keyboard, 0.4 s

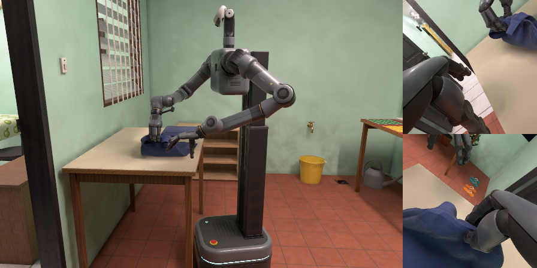R -246 400 1567, 0 100 -1, -7 -1 -100, 4, tips 15 36 122, 24 56 125, 6 58 125, -13 51 122. L -101 416 1364, -33 94 5, 93 33 -15, 96, tips 17 13 122, 29 -105 124, 6 -108 124, -18 -107 121. Base. Camera 520, 0 23 97, 100 0 0

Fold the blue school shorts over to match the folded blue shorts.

R> d1 r10 w18 x4
